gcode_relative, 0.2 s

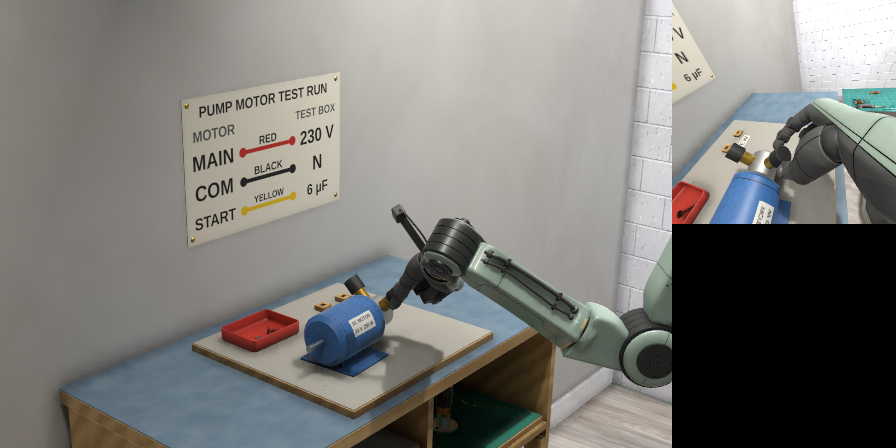R 625 16 120, 70 -14 -71, -25 -97 -6, 6, tips 8 39 149, 33 72 150, 8 54 84, -14 50 75. Base. Camera 37 1484 751, 42 -86 -30, -90 -44 0

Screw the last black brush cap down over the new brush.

G91 G1 X0.0 Y0.0 Z0.0 A0.0 B0.0 C0.0 S0.0
M100 (thumb) 2.9 0.5 -0.7
M100 (index) -2.8 1.2 0.1
